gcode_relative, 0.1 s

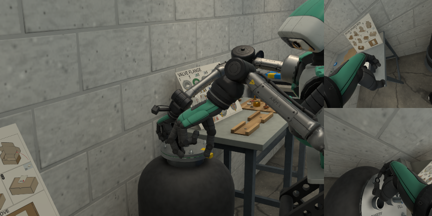R 593 -122 43, 0 0 -100, 76 -66 0, 8, tips 18 31 107, 19 61 108, 6 45 63, -10 42 56, -22 41 51. L 339 399 231, 0 -1 -100, -99 -17 1, 44, tips 15 -17 125, 24 -76 125, 6 -77 125, -10 -40 66, -22 -39 60. Base. Camera 124 1227 567, 32 -91 -26, -94 -33 -3

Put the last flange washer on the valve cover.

T1 G91 G1 X-1.2 Y0.4 Z-3.5 A0.0 B0.0 C0.0 S0.0
T2 G91 G1 X0.0 Y0.0 Z0.0 A0.0 B0.0 C0.0 S44.1
